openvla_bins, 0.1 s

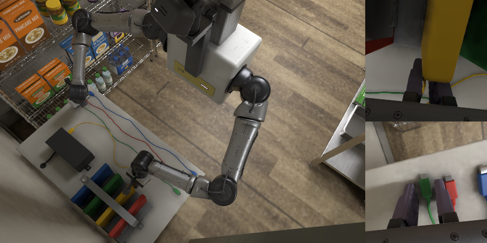R -546 -102 1384, -33 17 93, 67 -65 35, 26. L -204 271 1161, -27 63 73, -78 -59 21, 13. Base. Camera 1267, 7 -42 -91

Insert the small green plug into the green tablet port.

128 128 128 128 128 128 0 128 128 128 128 128 128 0 128 128 128
